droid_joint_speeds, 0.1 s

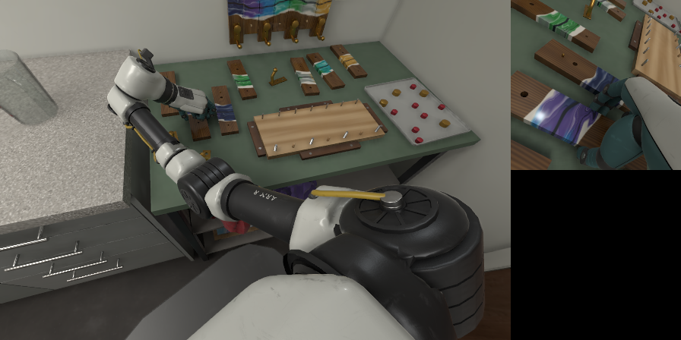R joints 52 -11 53 -48 -108 111, 598 -249 16, 17 -9 -98, -37 -93 2, 49, tips 15 13 125, 24 78 125, 7 78 125, -10 40 62, -21 39 56. Torso joints 292. Base. Head -39 54. Camera 86 -48 528, 40 -37 -84, -62 -78 5

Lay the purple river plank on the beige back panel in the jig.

[-0.09, 0.10, 0.39, -0.06, 0.16, -0.62, 0.64, 0.000, 0.000, 0.000, 0.000, 0.000, 0.000, 0.000, 0.000, 0.000, 0.000, 0.000, -0.010, 0.000, 0.000, 0.000, 0.000, 0.000, 0.000, 0.00, 0.00, 0.00]
